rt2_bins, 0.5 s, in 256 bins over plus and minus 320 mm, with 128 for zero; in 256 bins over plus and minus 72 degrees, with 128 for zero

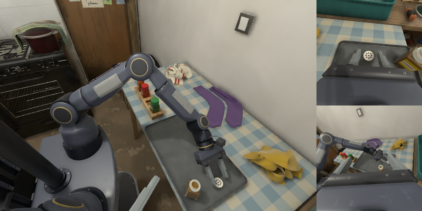R 320 -266 1166, 71 64 -28, 60 -77 -24, 110. L 557 -184 863, 10 -80 -59, -99 -13 0, 50. Base. Camera 264 -300 1453, 23 67 -70, 95 -32 1

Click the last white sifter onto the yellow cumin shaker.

0 128 128 128 128 128 128 0 128 127 121 128 128 128 232 128 128 128
